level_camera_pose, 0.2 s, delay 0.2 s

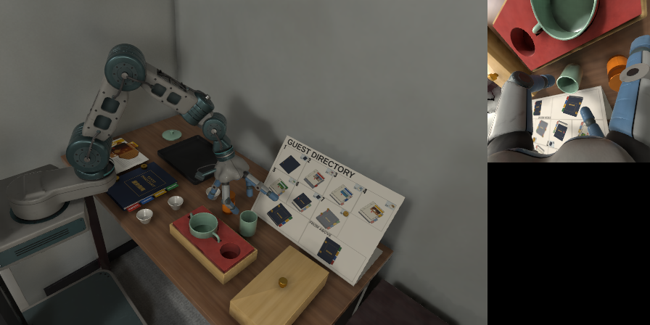R 48 748 824, 37 91 -20, 48 0 88, 73, tips 0 -46 158, 124 0 138, 0 46 158, -124 0 138. Base. Camera 1651, 4 59 81, 100 -7 0
R512687456537591480548500588073t500500500i500500500m500500500r500500500 B500500500

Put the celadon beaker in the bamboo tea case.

R513691455537591480548500588074i499500500r501500500
